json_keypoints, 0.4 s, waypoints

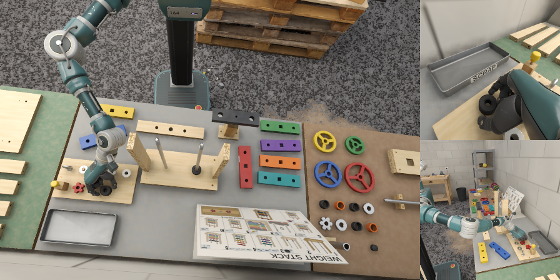R 746 -290 34, 46 19 -87, 38 -93 0, 30, tips 15 16 125, 15 78 126, 6 43 74, -10 40 66, -21 39 60. Base. Camera 879 3 933, -34 12 -93, 6 99 10
{"arm": {"points": [690.6, -312.2, 138.3, 737.0, -266.6, 34.4, 755.7, -312.8, 34.4], "thumb": [14.7, 15.9, 124.5], "index": [14.9, 78.0, 125.6], "middle": [6.0, 43.4, 74.0], "ring": [-9.9, 40.2, 66.0], "little": [-21.4, 39.3, 59.5]}, "base": [0.0, 0.0, 0.000]}

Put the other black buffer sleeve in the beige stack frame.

{"arm": {"points": [690.8, -312.0, 138.5, 740.9, -275.6, 34.6, 752.1, -303.4, 34.6], "thumb": [16.2, 32.6, 122.1], "index": [16.5, 61.3, 123.2], "middle": [6.0, 43.4, 72.0], "ring": [-9.9, 40.2, 64.0], "little": [-21.4, 39.3, 57.5]}, "base": [-0.1, 0.0, 0.000]}
